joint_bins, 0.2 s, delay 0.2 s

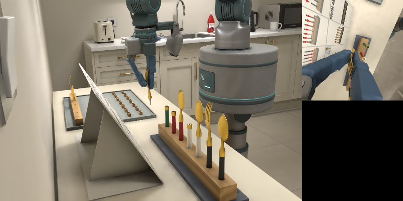R joints -34 43 91 -2 49 -53, 526 320 212, -3 -6 -100, -100 3 3, 6. Torso joints 275. Base. Camera 787 1184 444, -28 -91 -30, -95 31 -4

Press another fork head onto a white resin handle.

115 133 119 128 126 138 1 128 128 128 128
